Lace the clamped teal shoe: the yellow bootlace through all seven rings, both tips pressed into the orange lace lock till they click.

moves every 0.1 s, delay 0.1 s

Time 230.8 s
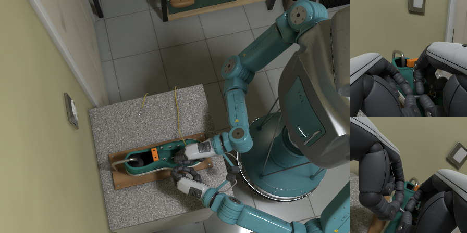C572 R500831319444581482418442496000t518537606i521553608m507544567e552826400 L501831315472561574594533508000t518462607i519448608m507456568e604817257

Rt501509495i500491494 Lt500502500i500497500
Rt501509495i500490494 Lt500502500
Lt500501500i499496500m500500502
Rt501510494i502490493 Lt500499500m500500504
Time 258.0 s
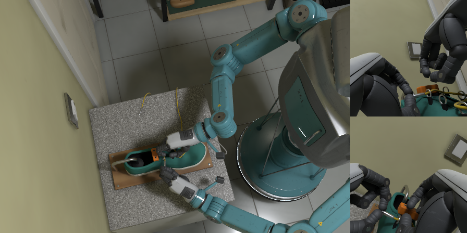C572 R488820322453582468413451500004t517533606i518560608m506544574e542817406 L486824313436536568551586502000t518461606i519447608m507456563e589802257

R499500500499500499500 L500495496490503507500
R500499500 L500497497493502504500
hold
hold
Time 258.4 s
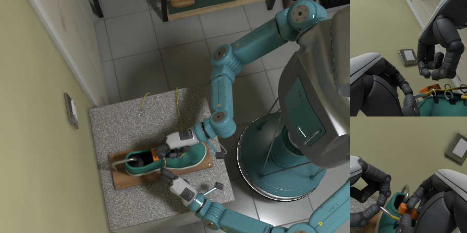C572 R488820322454583468413452501004t517533606i518560608m506544574e542817406 L486823312436539566545589491000t518461606i519447608m507456563e588799257

L500500500500500500500
hold
R500501499500500501500
R500502498499502504500
R501503495499504507500
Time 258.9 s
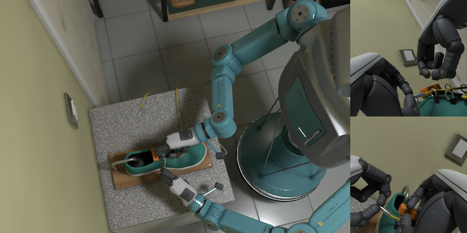C572 R488820322452581468414449502004t517533606i518560608m506544574e543818406 L486823312436539566545589491000t518461606i519447608m507456563e588799257

R501505492498506511500
R501507490498507513500
R500509489498507513500
R499508490499506511500
